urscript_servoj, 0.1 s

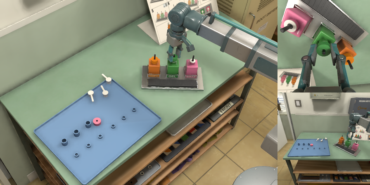R joints -12 94 85 85 0 -95 20, 664 134 124, 0 1 -100, 14 99 1, 31. Torso joints 612. Base. Camera -8 992 1184, 46 -44 -77, -68 -73 1
servoj([-0.2119, 1.6485, 0.085, 0.085, 0.0065, -1.6497, 0.3550])
rq_move(173)
set_torso([0.612])
set_base([0.000, 0.000, 0.0000])

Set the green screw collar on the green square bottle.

servoj([-0.2107, 1.6310, 0.085, 0.085, 0.0062, -1.6315, 0.3536])
rq_move(198)
